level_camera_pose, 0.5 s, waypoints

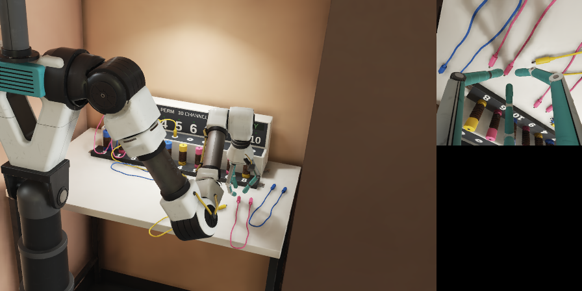R 130 812 1381, 6 97 25, -99 3 13, 27, tips 0 -20 200, 17 10 200, -17 10 199. Base. Camera 864, 3 43 90, 100 -8 0
R533703595506597525401503513027t500500500i500500500m500500500 B500500500

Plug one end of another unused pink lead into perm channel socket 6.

R532716596506597525401503513027t500500499m500500501
